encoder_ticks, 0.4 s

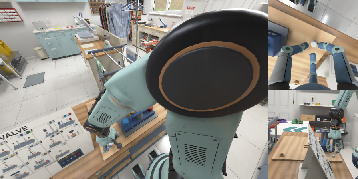R joints -36 6 133 -10 34 -39, 255 194 59, 0 -1 -100, 12 99 -1, 31, tips 0 -24 147, 20 12 147, -21 12 146. Torso joints 243. Base. Camera 43 166 634, 60 -39 -69, -55 -84 0
1641,2120,3561,1933,2432,1601,31,0,-24,147,20,12,147,-21,12,146,243,0,0,2048

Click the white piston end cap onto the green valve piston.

1638,2128,3561,1930,2425,1594,31,0,-24,147,20,11,147,-21,12,146,243,0,0,2048
